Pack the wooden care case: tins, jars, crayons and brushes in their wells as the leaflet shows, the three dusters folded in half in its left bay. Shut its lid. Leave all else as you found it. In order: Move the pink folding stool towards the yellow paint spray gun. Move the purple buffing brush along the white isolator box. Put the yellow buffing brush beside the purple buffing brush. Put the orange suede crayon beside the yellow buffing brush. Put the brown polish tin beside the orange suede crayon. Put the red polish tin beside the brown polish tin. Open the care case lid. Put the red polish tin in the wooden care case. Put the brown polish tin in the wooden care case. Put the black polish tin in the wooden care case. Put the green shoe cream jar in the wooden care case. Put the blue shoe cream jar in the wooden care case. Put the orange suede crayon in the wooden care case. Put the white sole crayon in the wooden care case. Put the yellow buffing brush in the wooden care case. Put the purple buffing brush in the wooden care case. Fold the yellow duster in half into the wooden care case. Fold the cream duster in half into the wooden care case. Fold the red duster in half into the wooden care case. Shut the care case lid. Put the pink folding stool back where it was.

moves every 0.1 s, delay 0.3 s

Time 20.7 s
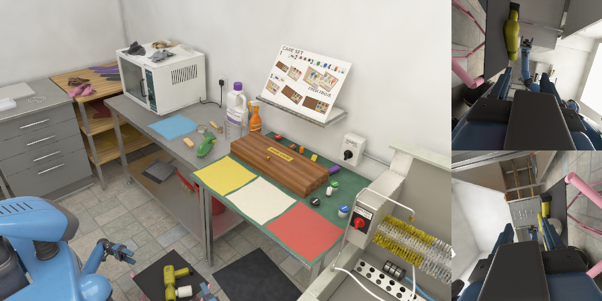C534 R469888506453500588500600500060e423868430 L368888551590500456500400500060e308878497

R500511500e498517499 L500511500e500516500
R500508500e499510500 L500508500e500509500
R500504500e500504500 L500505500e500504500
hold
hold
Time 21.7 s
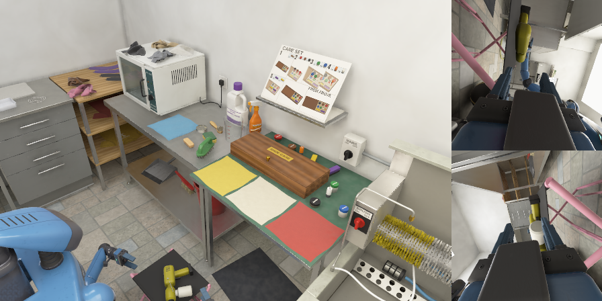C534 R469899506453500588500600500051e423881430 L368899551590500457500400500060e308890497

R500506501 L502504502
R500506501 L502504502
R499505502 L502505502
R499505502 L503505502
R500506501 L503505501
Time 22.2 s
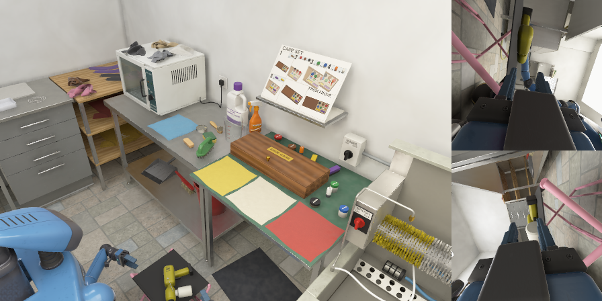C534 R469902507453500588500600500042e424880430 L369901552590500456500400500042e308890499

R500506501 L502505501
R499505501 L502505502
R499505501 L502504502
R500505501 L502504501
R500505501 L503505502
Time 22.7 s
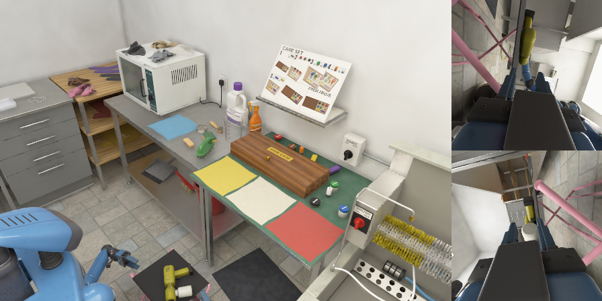C534 R468905507453500588500600500042e424880431 L370904553590500457500400500042e308890500

R499505501 L503505502
R499506501 L502504502
R500506502 L502504502
R499505502 L503505502
R499505502 L503505501
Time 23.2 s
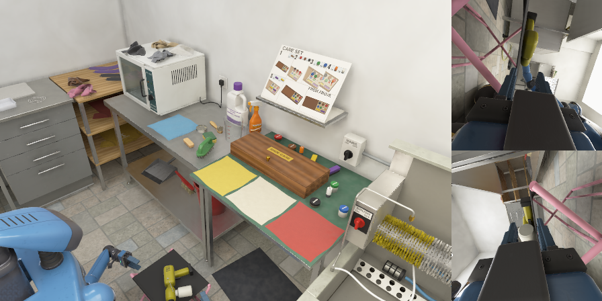C534 R468908508453500588500600500042e426879431 L372907554590500456500400500042e309890502

R499505501 L502504501
R500505501 L502504502
R499505502 L503505502
R498504503 L504504500
R498503504 L504503499
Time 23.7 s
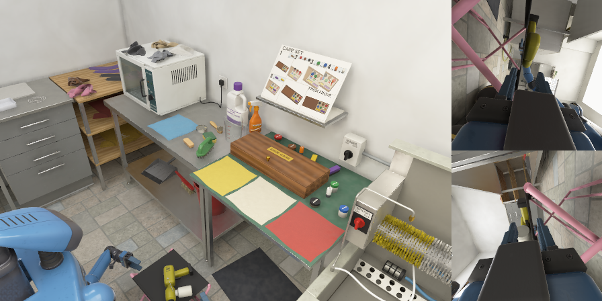C534 R468911509453500588500600500042e427878432 L373909555590500457500400500042e309890504

R498502505 L505503499
R498501505 L505502499
R498501504 L504502499
R497501504 L504503499
R497501505 L505502499
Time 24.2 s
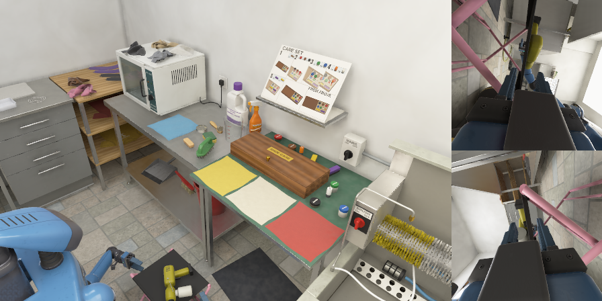C534 R467913511453500588500600500042e427878434 L376911554590500456500400500042e309890504

R497501505 L505502499
R498501505 L505502498
R498501505 L505502498
R497500505 L505502498
R497500505 L505501499
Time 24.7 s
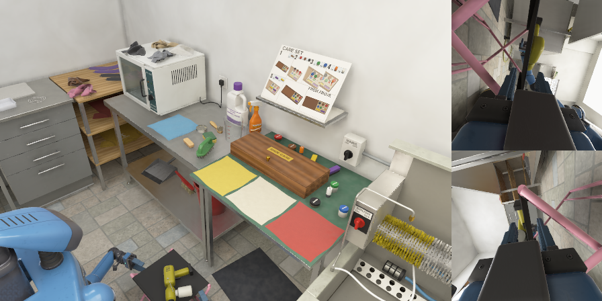C534 R465913514453500588500600500042e427878434 L378912554590500456500400500042e310890504

R497500505 L505501498
R497500505 L505501498
R497500504 L504500498
R498500504 L505500498
R498500505 L505500497
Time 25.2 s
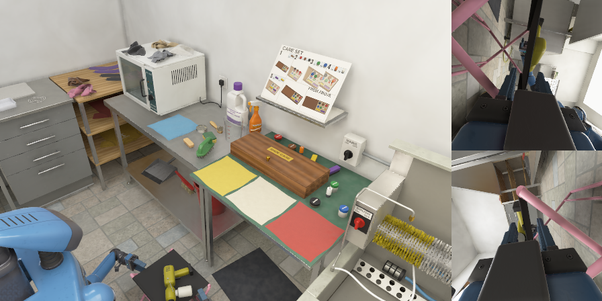C534 R464914516453500588500600500042e426878435 L381913553590500456500400500042e310890504

R497500505 L505500497
R497500505 L505500498
R497500505 L505500498
R498500505 L505500498
R498500505 L504500497
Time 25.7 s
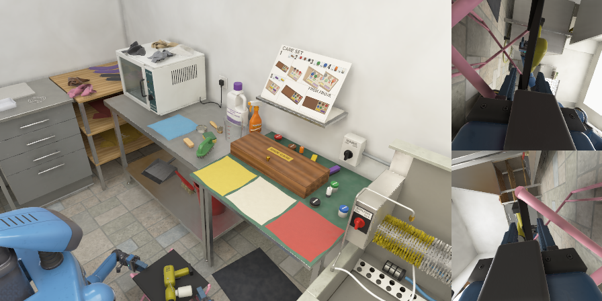C534 R462914519453500588500600500042e425878436 L384914552590500457500400500042e310890504

R497499505 L504499497
R497499505 L505499498
R497500505 L505500498
R498500504 L505500497
R499500502
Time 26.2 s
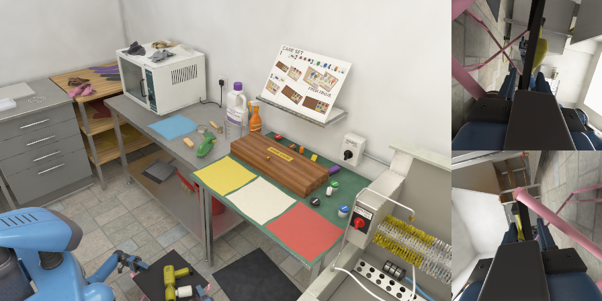C534 R461914522453500588500600500042e425878437 L386913550590500457500400500042e310890503

R500499501
hold
hold
R500500500500500500460 L500500500500500500460
R500500500500500500460 L500500500500500500460
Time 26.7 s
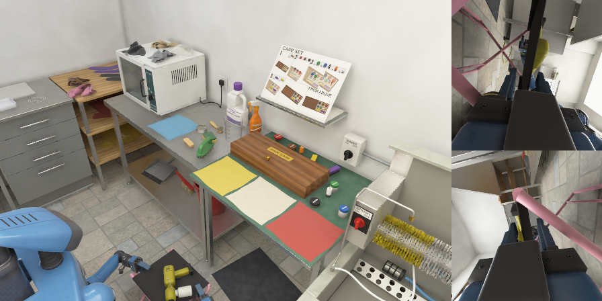C534 R460914523453500588500600500042e424878438 L388914549590500456500400500042e311890503

R500500500500500500460 L500500500500500500460
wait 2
R500499500500500500472
hold
L500501501500500501472
hold
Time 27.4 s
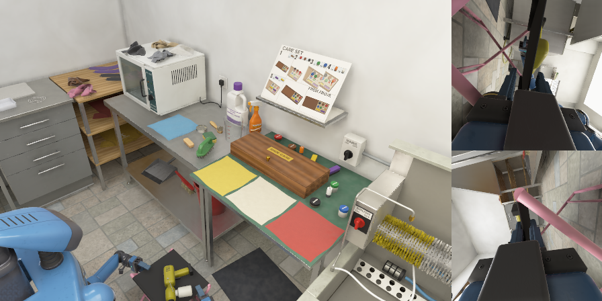C534 R460912523453499588500600501010e424878438 L388913549590500456500400500035e311890503

hold
L500504500500500500500
hold
hold
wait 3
R500504500 L500503501
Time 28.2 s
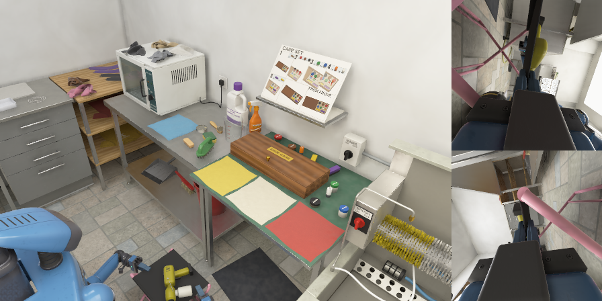C534 R460912523453500588500600501007e424878438 L388912549590500456500400500007e311890502

R500503500e501497500 L500501501e500497501
R500501500e501495500 L500500501e501495502
R500499500e501494500 L501498501e501495502
R500498500e500495500 L501496501e500495501
R500495500e500495500 L500494501e500495501
R500493500e500495500 L500492500e500494500
R500492500e500494500 L500493500e500494500
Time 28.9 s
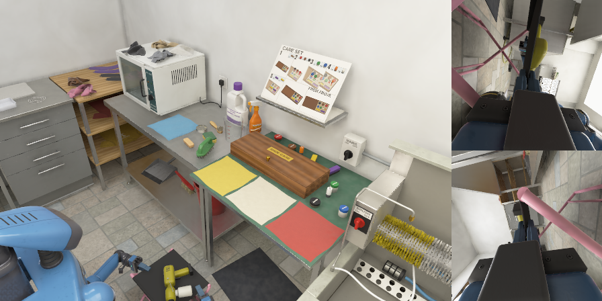C534 R460912523453500588500600500007e424876438 L388912549590500456500400500007e311888503

R500493500e500495500 L500494500e500495500
R500493500e500496500 L500494500e500496500
R500493500e500496500 L500494500e500496499
R500494500e500497500 L500495500e500497500
Re500498500 L500496500e500498500
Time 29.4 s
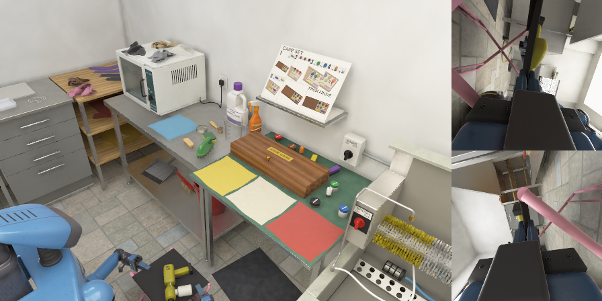C534 R460910523453500588500600500007e424874438 L388910550590500456500400500007e311886503

R500497500 L500496500e500498500
hold
hold
hold
hold
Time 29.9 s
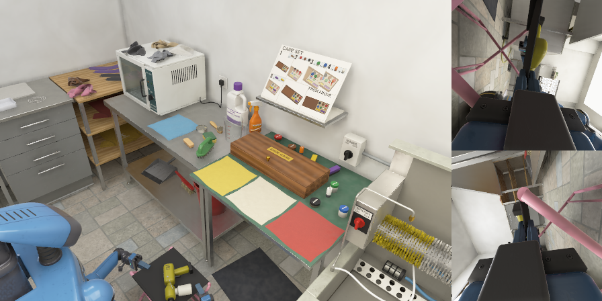C534 R460908523453500588500600500007e425872438 L388908550590500456500400500007e311884503

R499497499 L500497500
R500493499e498497499 L500493500e500495499
R500489500e500491500 L500490500e500491499
R500489500e502490501 L500491500e500491500
hold
L500498500
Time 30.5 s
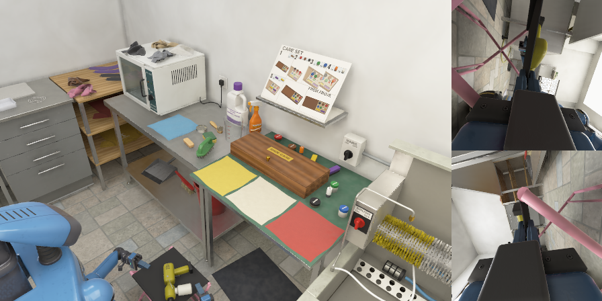C534 R460906523453500588500600500007e424871438 L388906550590500456500400500007e311882503

hold
hold
hold
B500501500
B500506500
B500514500
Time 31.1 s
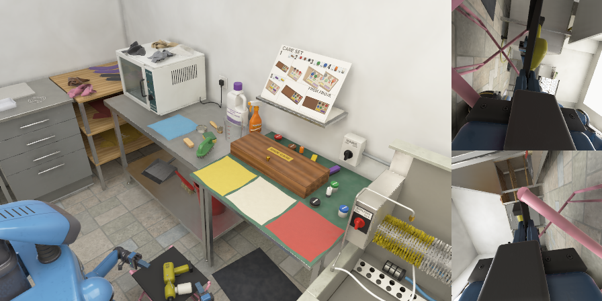C534 R460905523453500588500600500007e424870438 L388905550590500456500400500007e311881503

B500523500
B500531501
B500538501
B500544500
B500550500
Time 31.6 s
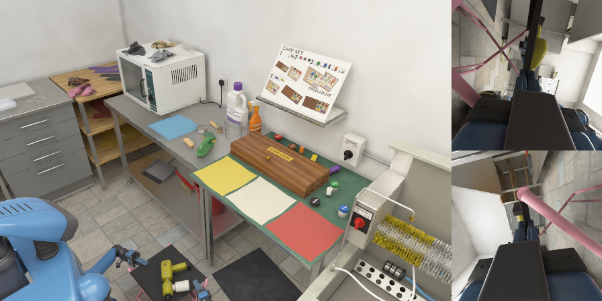C534 R455905528453500588500600500007e420870442 L383905555590500456500400500007e307881507

B500555501
B500560501
B500564500
B500567500
B500569501
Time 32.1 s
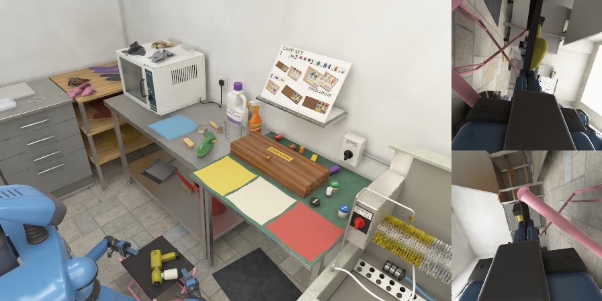C534 R436905548453500588500600500007e402870460 L363905574590500456500400500007e289881525

B500570501
B500569500
B500568500
B500566501
B500564501
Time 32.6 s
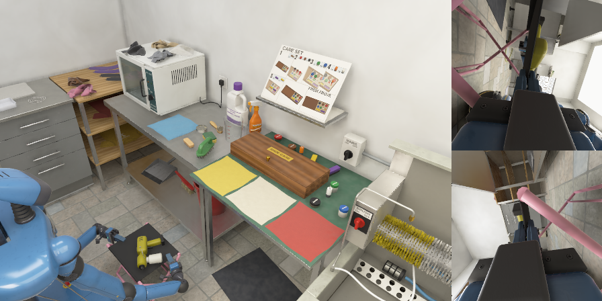C534 R409905575453500588500600500007e376870487 L336905601590500456500400500007e262881551

B500560500
B500556500
B500550501
B500544501
B500537500
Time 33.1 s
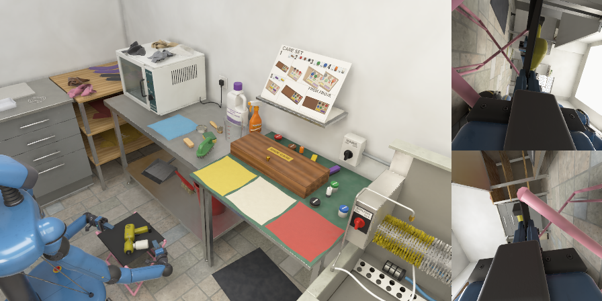C534 R383905600453500588500600500007e350870512 L311905625590500457500400500007e236881576

B500530500
B500523500
B500515500
hold
hold
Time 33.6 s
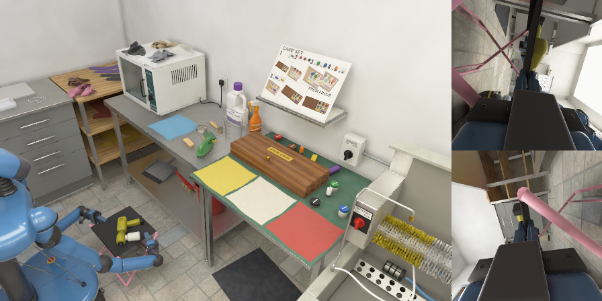C534 R368905615452500588500600500007e334870528 L296905641590500457500400500007e220881592

hold
hold
hold
B500500500
R500502500e499504500 L500502500e500504500
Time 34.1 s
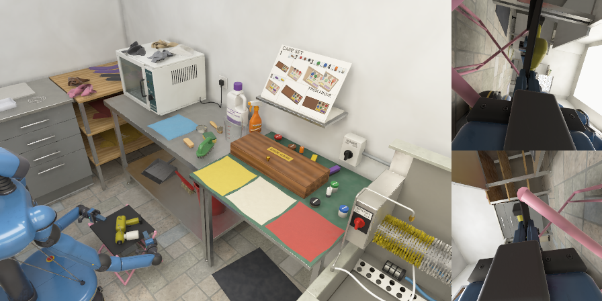C534 R367905616452500588500600500007e331870531 L294905642590500457500400500007e217881595

R500509500e499512500 L500509500e500511500
R500515500e499518499 L500515500e500517499
R500514500e499518499 L500514500e500517499
R500508500e499511500 L500508500e500511500
hold
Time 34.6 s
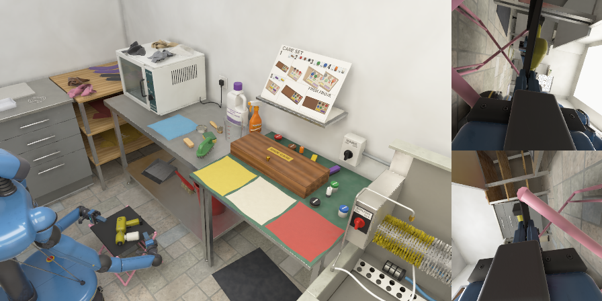C534 R367910616452500588500600500007e331874531 L294910642590500457500400500007e217886595

hold
hold
hold
R500499499500500500533 L500499500500500500533
hold
L500499499
